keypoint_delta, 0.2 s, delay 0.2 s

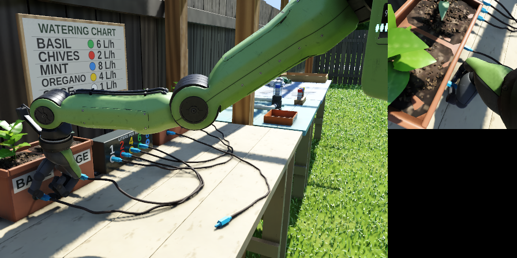R -336 337 617, -42 83 -37, 37 53 77, 7, tips 18 32 106, 18 62 107, 6 45 63, -11 43 56. Base. Camera 370, 0 26 96, 100 0 0

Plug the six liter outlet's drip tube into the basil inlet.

R514505491500502507495495497t500504500i501496500m500499512r501497510 B500500500
